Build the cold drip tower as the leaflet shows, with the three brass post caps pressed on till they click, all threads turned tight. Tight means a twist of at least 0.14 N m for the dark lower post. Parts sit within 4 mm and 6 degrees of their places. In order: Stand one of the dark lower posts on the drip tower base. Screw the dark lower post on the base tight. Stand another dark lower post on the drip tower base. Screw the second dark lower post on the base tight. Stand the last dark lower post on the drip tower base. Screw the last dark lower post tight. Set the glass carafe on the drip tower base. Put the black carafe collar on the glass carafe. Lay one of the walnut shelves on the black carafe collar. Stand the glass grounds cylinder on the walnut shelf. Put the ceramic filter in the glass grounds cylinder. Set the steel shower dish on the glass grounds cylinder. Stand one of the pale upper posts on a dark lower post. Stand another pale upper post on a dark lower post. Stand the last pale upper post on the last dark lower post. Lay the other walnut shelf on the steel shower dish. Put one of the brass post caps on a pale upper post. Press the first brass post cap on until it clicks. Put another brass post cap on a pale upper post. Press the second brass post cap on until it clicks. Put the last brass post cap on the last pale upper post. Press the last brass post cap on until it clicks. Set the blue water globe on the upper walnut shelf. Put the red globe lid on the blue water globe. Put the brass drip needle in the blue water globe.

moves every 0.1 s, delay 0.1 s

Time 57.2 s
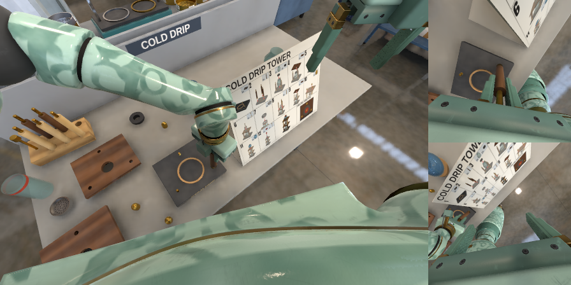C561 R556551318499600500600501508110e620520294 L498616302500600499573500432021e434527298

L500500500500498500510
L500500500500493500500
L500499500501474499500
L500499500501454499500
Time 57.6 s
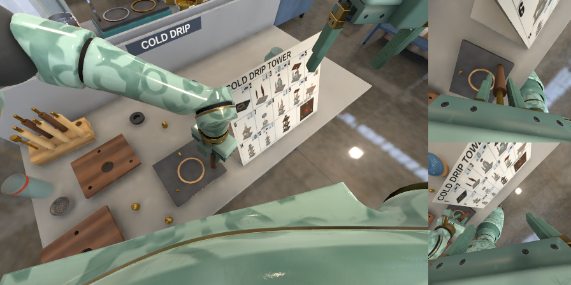C561 R556551318499600500600501508110e620520294 L498616302500600500584500445031e433528298

L500499500500443500500
L500500500500441500500e491516499
L500500499500441500500
L500500499500442500500
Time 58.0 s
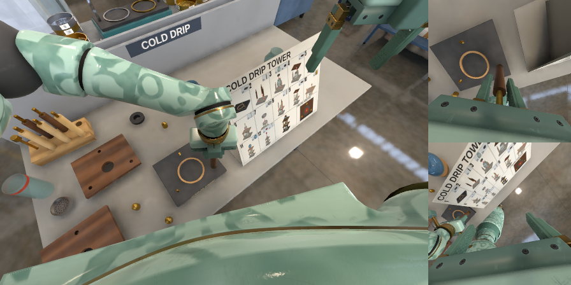C561 R556552319499600500600501508110e620521295 L498616302501600500596499528031e430534298

L500500500500442500500
L500500500500442500500
L500500499500442500500
L500499499500441500500e494519498
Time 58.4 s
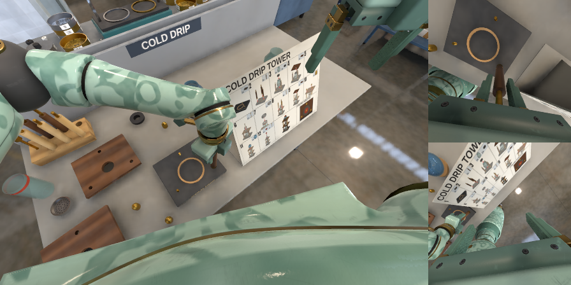C561 R556552319499600500600501508110e620521294 L498616302501600500541500591031e428540297

L500500499500442500500
L500500500500445500481
L500499500501464500500
L500500499501488500500
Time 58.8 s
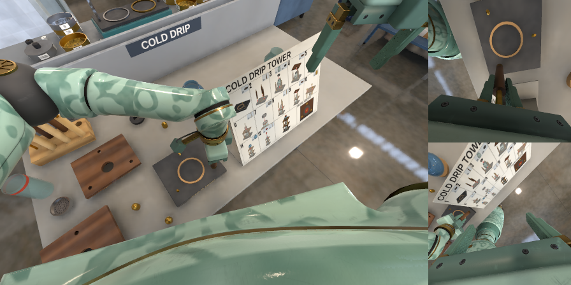C561 R556551318499600500600501508110e620520295 L498616302501600501468500595021e426547296

L500500500500517500500
L500500500500539500500
L500500500501549500500
L500500500501551500500
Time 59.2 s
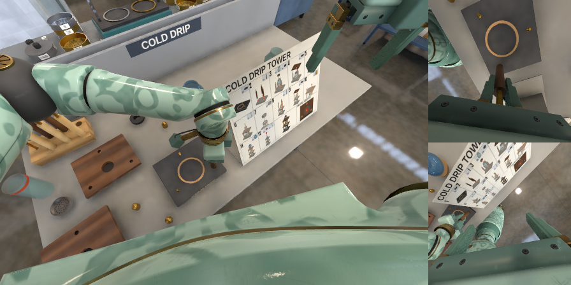C561 R556551318499600500600501508110e620520295 L498616302502600500513500599021e427542297

L500500500501551500500e504488502
L500500500501549500500
L500500500501541500500
L500500500501532500500
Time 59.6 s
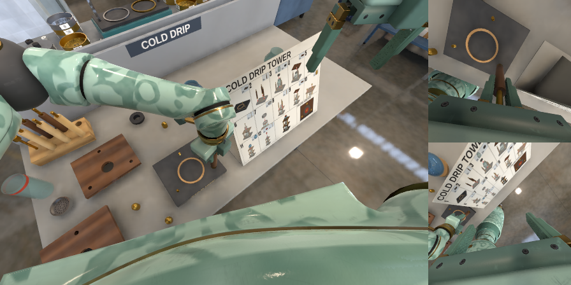C561 R556551318499600500600501508110e620520294 L498616302501600499574499567021e429537298

L500500500501528500500
L500500500501528500500
L500500500501528500500
L500500500501528500500
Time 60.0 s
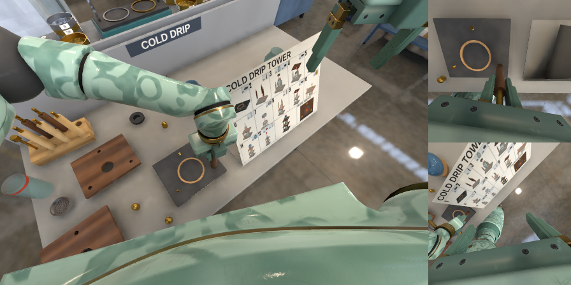C561 R556551318499600500600501508110e620520294 L498616302501600499595499532021e430533298

L500500500501528500500
L500499500500529500500
L499499500500529500500
L499499500500527500500
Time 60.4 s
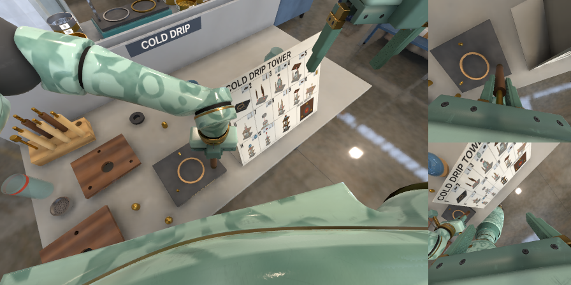C561 R556551318499600500600501508110e620520294 L498616302500600499600500491021e432530298

L500499499500520500500
L499499499500512500500
L499499500500506500500
hold
